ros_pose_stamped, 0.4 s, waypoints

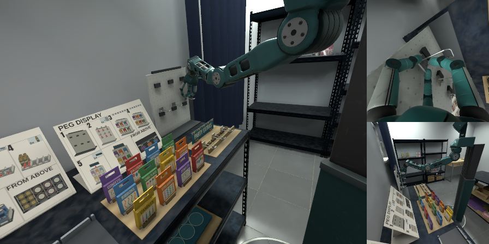R 785 52 212, 31 18 -93, -84 52 -18, 24, tips 0 -23 152, 11 7 149, -22 12 152. Base. Camera -236 462 462, 88 -31 -37, -37 -92 -11
pose: {position: {x: 0.7853, y: 0.0522, z: 0.2122}, orientation: {x: -0.490, y: 0.852, z: -0.001, w: 0.183}}
gripper: {position: 0.0242}
thumb: {thumb_x: 0.0000, thumb_y: -0.0233, thumb_z: 0.1524}
index: {index_x: 0.0113, index_y: 0.0065, index_z: 0.1491}
middle: {middle_x: -0.0215, middle_y: 0.0124, middle_z: 0.1525}
base: {forward: 0.0000, left: 0.0000, turn_left: 0.000}

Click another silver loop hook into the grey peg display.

pose: {position: {x: 0.7925, y: 0.0566, z: 0.1982}, orientation: {x: -0.484, y: 0.856, z: 0.006, w: 0.182}}
gripper: {position: 0.0094}
thumb: {thumb_x: 0.0000, thumb_y: -0.0153, thumb_z: 0.1497}
index: {index_x: 0.0116, index_y: 0.0068, index_z: 0.1483}
middle: {middle_x: -0.0121, middle_y: 0.0068, middle_z: 0.1488}
